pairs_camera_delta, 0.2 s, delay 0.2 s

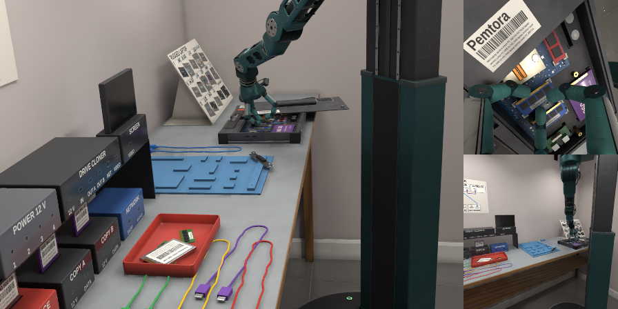R 113 -112 2145, 38 89 24, 31 13 -94, 31, tips 0 -27 136, 16 9 132, -23 13 136. Base. Camera 602, -6 -95 -31

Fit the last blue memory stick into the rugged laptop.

position x=+0 y=-5 z=-2 rotation rx=+0.4 ry=+0.8 rz=+0.4 grip=+7 thumb thumb_x=+0 thumb_y=-3 thumb_z=+1 index index_x=+0 index_y=+0 index_z=+0 middle middle_x=-5 middle_y=+3 middle_z=+2 | base forward=+0 left=+0 turn_left=+0.0
